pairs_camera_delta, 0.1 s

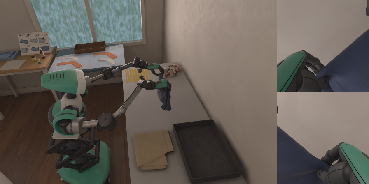R 206 -19 1356, 53 54 66, 78 -62 -12, 3, tips 17 42 122, 20 60 126, 4 59 125, -13 54 122, -27 55 109. L 179 -135 1517, 54 67 51, -84 39 38, 3, tips 16 -43 122, 20 -61 125, 4 -60 125, -13 -55 122, -27 -57 110. Base. Camera 1173, -6 -78 -62

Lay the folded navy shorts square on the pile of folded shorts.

R: position x=+0 y=+0 z=-1 rotation rx=+0.1 ry=+0.0 rz=-0.1 grip=-3 thumb thumb_x=+2 thumb_y=+23 thumb_z=-11 index index_x=+0 index_y=-18 index_z=-7 middle middle_x=+0 middle_y=-8 middle_z=-4 ring ring_x=+0 ring_y=-1 ring_z=+0 little little_x=+0 little_y=+0 little_z=+0 | L: position x=+0 y=+0 z=-1 rotation rx=+0.1 ry=+0.0 rz=-0.1 grip=-3 thumb thumb_x=+2 thumb_y=-21 thumb_z=-10 index index_x=+0 index_y=+16 index_z=-6 middle middle_x=+0 middle_y=+7 middle_z=-3 ring ring_x=+0 ring_y=+0 ring_z=+0 little little_x=+0 little_y=+0 little_z=+0 | base forward=+0 left=-49 turn_left=+0.0
